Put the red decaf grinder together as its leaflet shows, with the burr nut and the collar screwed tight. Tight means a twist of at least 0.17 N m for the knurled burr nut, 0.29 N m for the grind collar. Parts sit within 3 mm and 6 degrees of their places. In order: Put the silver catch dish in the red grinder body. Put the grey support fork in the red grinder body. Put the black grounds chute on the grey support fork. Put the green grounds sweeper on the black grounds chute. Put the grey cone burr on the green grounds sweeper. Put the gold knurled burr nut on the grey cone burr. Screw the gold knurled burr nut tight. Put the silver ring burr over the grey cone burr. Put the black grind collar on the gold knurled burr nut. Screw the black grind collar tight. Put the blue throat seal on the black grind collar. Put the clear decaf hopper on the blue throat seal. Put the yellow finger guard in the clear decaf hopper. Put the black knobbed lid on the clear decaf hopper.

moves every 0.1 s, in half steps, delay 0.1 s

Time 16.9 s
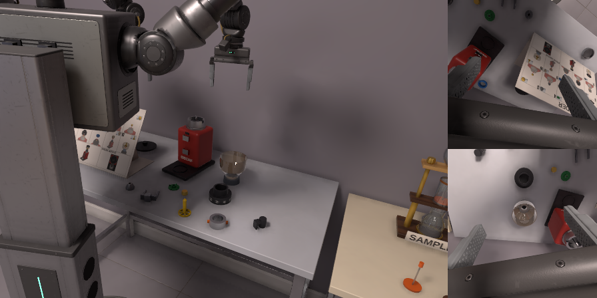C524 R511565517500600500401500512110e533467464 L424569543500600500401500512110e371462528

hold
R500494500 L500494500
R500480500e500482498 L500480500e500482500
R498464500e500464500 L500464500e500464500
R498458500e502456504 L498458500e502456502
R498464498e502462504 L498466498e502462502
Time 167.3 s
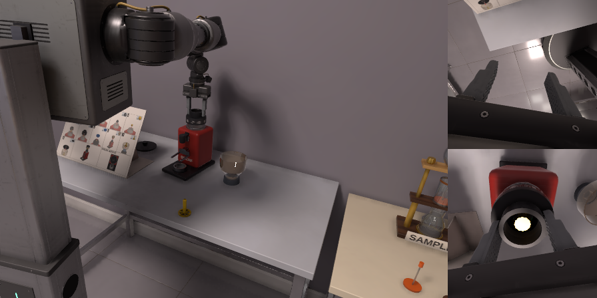C524 R479615586500600500592500460057e492526529 L336593552500600500560500420066e280503543

R498500500500606500500e500496500
R498500500500608500500e500496500 Le502500502
R498500500500606500500
R498500500500604500500e496498498
R498500500500596500500
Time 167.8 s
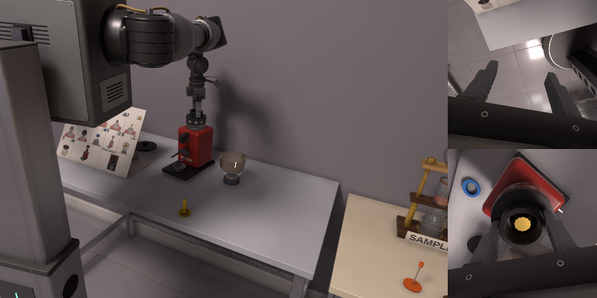C524 R479615586501600500521500402057e491526529 L336593552500600500560500420066e280502543

R496500500500584500500e498498498
R496500500500570500500
R496500500500556500500e498498498
R498500502502550500500
R498500502502548500500
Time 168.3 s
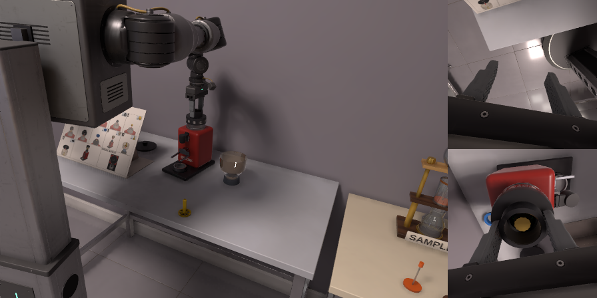C524 R479615586501600499451500413057e491526530 L336593552500600500560500420066e280503543

R498500502500548500500e496498500
R498500500500548500500
R500500500500496500500
hold
hold
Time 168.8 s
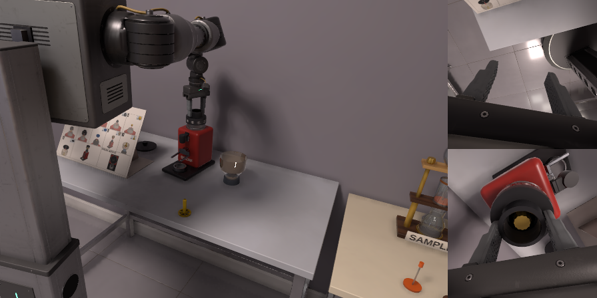C524 R479615586500600499428500430058e491526530 L336593552500600500560500420066e280503542

hold
hold
R502500498500508500500
R502500498500516500500
R502500498500516500500
hold
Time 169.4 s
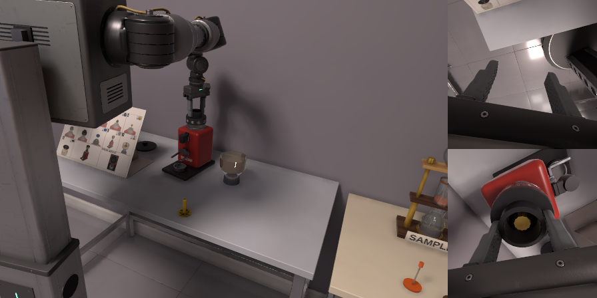C524 R479615586501600499429500430057e491526530 L336593552500600500560500420066e280503542

hold
R500500500500506500510
hold
hold
hold
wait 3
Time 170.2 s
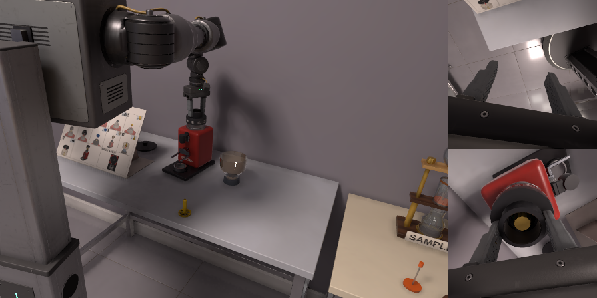C524 R479615586501600499428500431064e491526530 L336593552500600500560500420066e280503542

hold
hold
hold
R500488498
R500478498
R502464498500498500500e508466498
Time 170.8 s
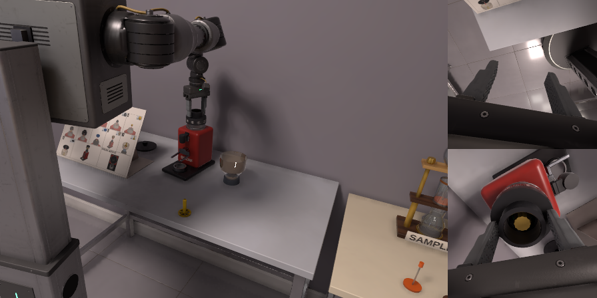C524 R479614586501600499427500432067e491526530 L336593552500600500560500420066e280503542

R504460492500496500500e518454496
R509464470500490500500e546454483
R515478446500482500500
R525488422500474500500
R528492405500468502500
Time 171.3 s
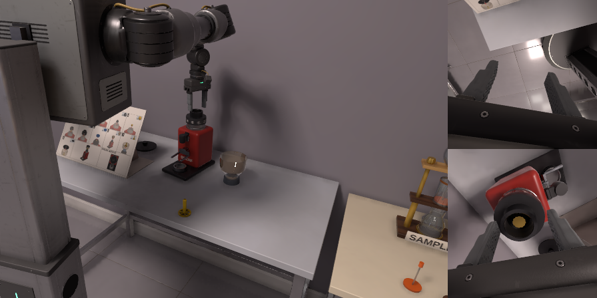C524 R480606580501600500432500427067e500516526 L336593552501600500560499420066e280502543

R526492396500464502500
R520490394500464500500e579478443
R518488392498464500500
R518484394498464500500
R522478396498462500500e557470441
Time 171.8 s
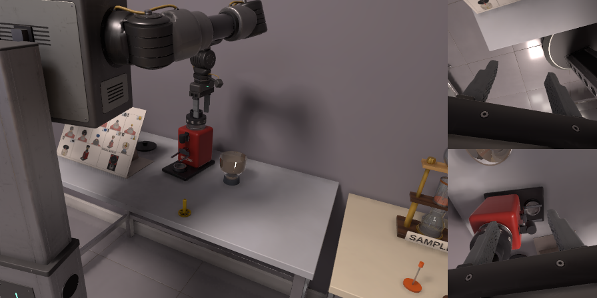C524 R486604554501600501457501410067e523511511 L336593552500600500560500420066e280503543

R526474398498462502500e551458437
R530468399498464502500e551460431
R530464403498466500500
R530466413498474500500
R527474430498484500500
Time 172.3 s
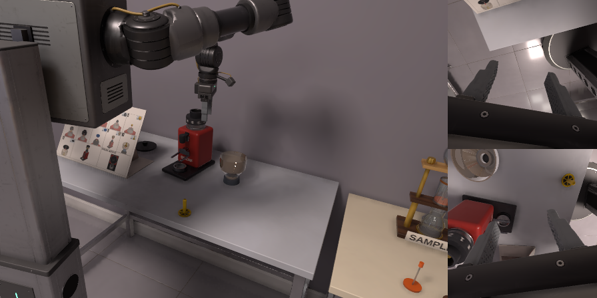C524 R493596528500600501488501401067e537503494 L336593552500600500560500420066e280503543

R521484450498492500500
R513494470
R506500486
hold
hold
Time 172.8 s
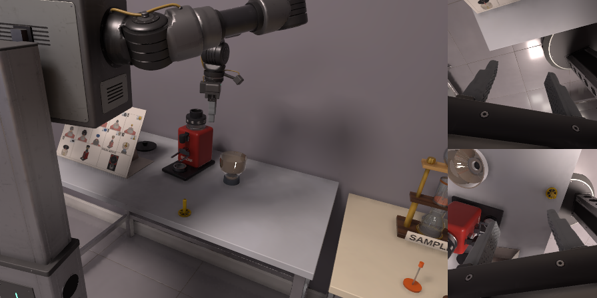C524 R497593516500600500495500400067e544502483 L336593552500600500560500420066e280503542

R500500500
hold
B500500494
B500500482
B500500467
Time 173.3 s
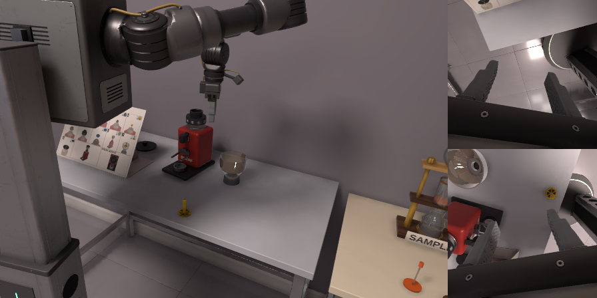C524 R498593516500600500495500400067e544502483 L337593553500600500559500420066e281503543

R504500498 L504498500 B500500455
L506498500 B500500444
R504502496 B500500435
B500500427
R500500498 B501500424
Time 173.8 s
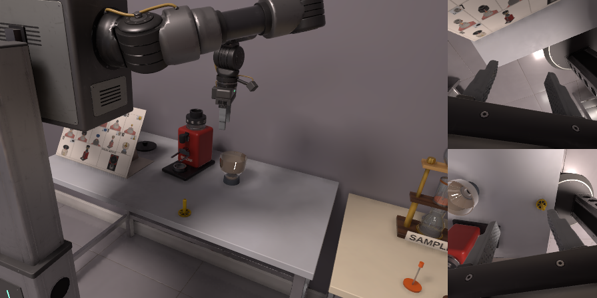C524 R510593497500600500478500402067e550502457 L358593561500600500545500411066e301503561

L500500500 B501500420
B501500421
B501500422
B501500429
B501500435
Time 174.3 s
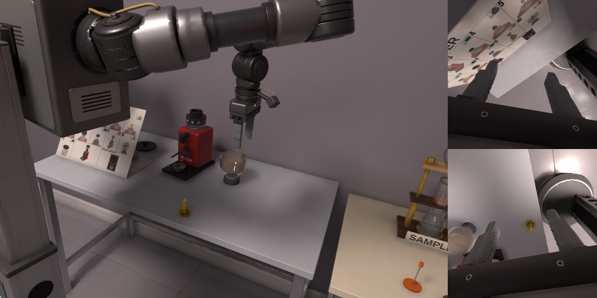C524 R522593462500600500452500412067e549502413 L394593566500600500518500402066e339503582

B501500446
L496500500 B501500456
B500500468
L496500502 B500500482
R498498502 B504500495
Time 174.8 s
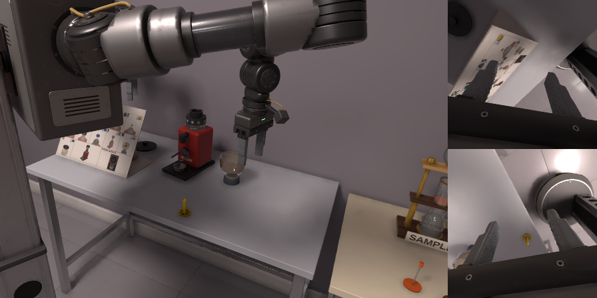C524 R525593438500600500436500423067e542502385 L418593564500600500500500400066e367503590

R498498504 B515500501
L498502504 B530500500
B545500496
B554500494
B557499495
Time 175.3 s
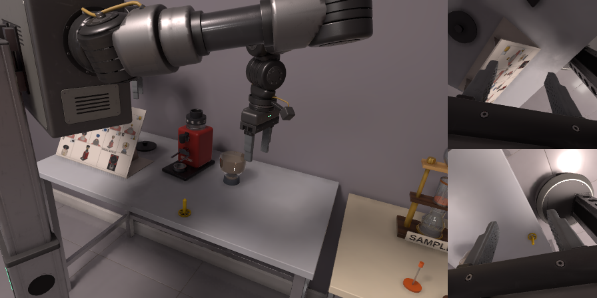C524 R531592445501600500437501423067e550502392 L423593571501600500500500400066e374503597

B553499495
B544499496
B529499498
B512499498
hold
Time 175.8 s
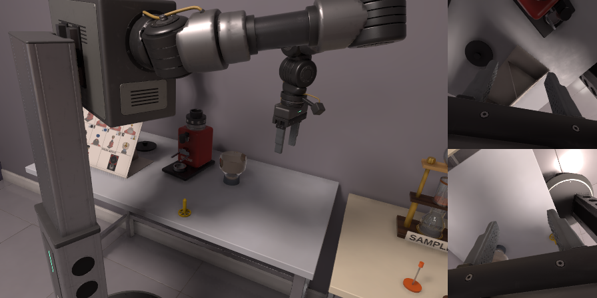C524 R552593462499600500436499423067e568502407 L445594588500600499499499400066e394503613

hold
hold
hold
hold
hold
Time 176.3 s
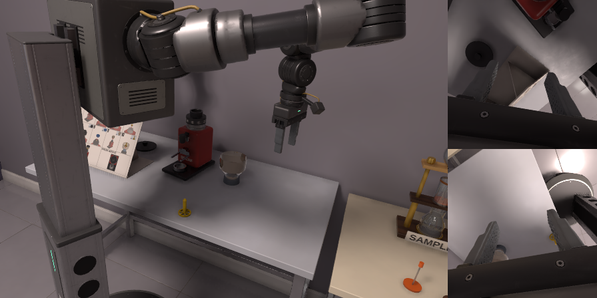C524 R551593460500600500436500423067e569502407 L445593587500600500499500400066e395503613

hold
hold
hold
B500500500
L506502510500492500500
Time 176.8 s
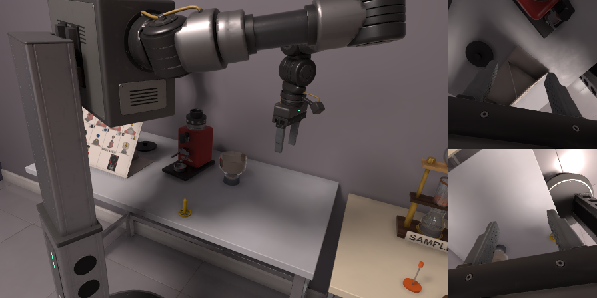C524 R551593461500600500436500423067e569502407 L445593587500600500499500400066e394503613

L510506516500482500500
L512512520500466500500
L514518524500452500500
L517526530500436500500
L521530534500426500500
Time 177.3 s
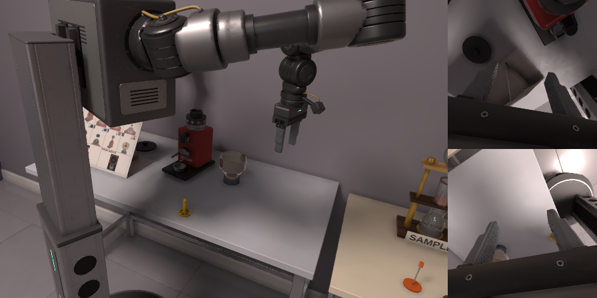C524 R552593461500600500436500423067e569502407 L447595591500600500522500402066e395505614

L523532536500422500500e518520502
L525532536502420500500e520516502
L525530534502420500500e520518502
L525530536500420500500e518520502
L521528538500420500500
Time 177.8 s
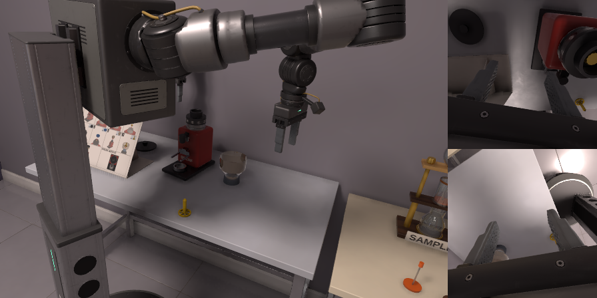C524 R552593461500600500436500423067e569502407 L453604600500600500579500439066e400510614

L515530540502420500500
L511530540502420498500
L509534540500420498500
L509536538500418500500
L509540534500420500503
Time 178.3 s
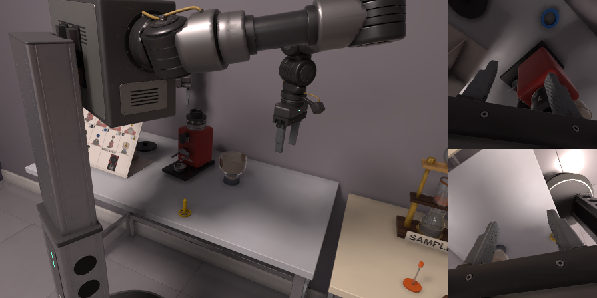C524 R552593461500600500436500423067e569502407 L457612610500600500600500507066e402517615

L511542530502422500500e516526500
L513542528502420500500
L516542524500420500500
L516544520500420500500
L518546518500420500500
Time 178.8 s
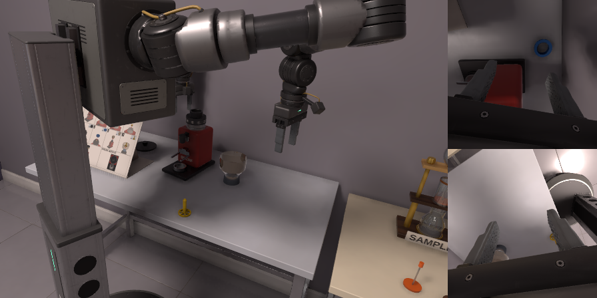C524 R552593461500600500436500423067e569502407 L460622618500600500570500572069e407525614

L520546516502420500500
L522546514502420500500
L522546514500420498500e530538491
L522546512500420498500
L522546512502422500500
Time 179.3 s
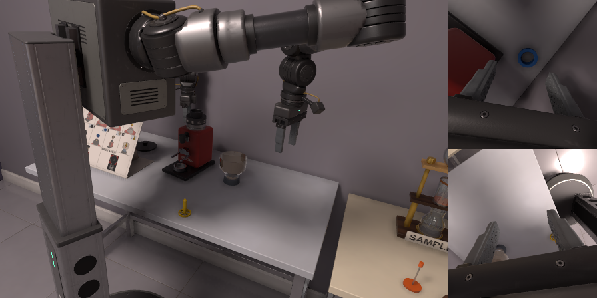C524 R552593461500600500436500423067e569502407 L466635622500600500504500600069e414536612

L524556512502420500500
L528564511500426500500
L530572509500452500500
L528572509
L518556506502498498500
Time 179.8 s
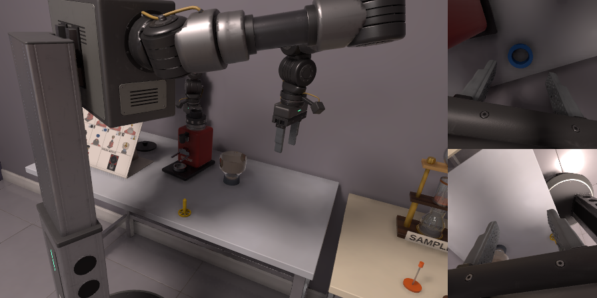C524 R552593461500600500436500423067e569502407 L473650625499600499444500583069e424550606

L510536504
L502516502
hold
hold
hold
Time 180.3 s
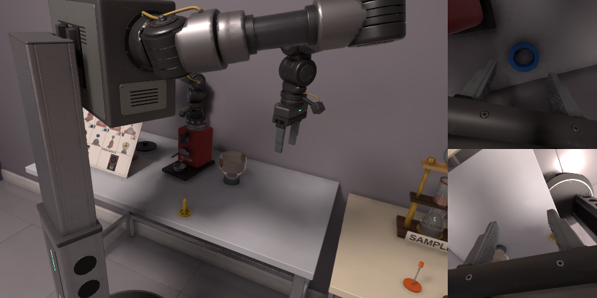C524 R552593461500600500436500423067e569502407 L475659626500600500443500582069e430556602

hold
L500508500
L500518502
L500536502
L500548502500500502500
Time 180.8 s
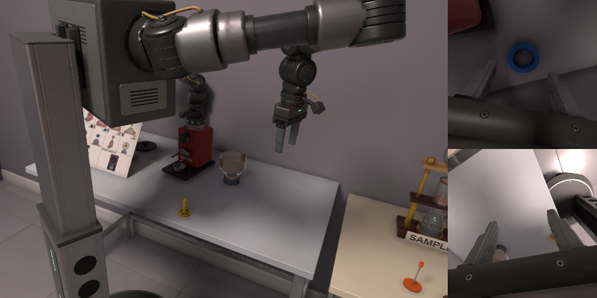C524 R552593461500600500436500423067e569502407 L475660626500600500444500583069e431557601

L500554502
L500550502500500500500
L500540500
L500526500
hold
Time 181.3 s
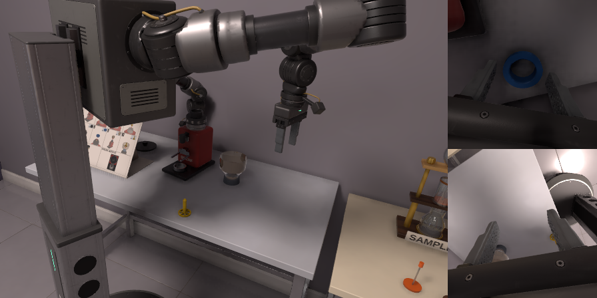C524 R552593461500600500436500423067e569502407 L475673626500600500443500582069e440567590

L500504502
hold
hold
L500500500500500500475
hold
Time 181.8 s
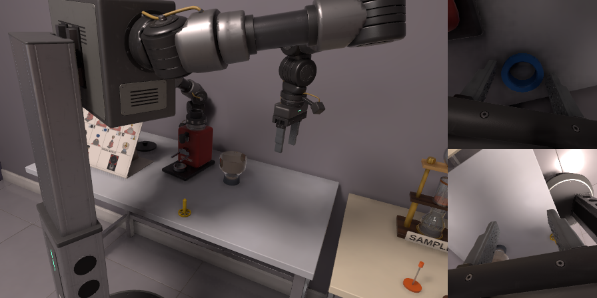C524 R552593461500600500436500423067e569502407 L475674627500600500443500582069e442569587

hold
hold
hold
L500500500500500500497
hold
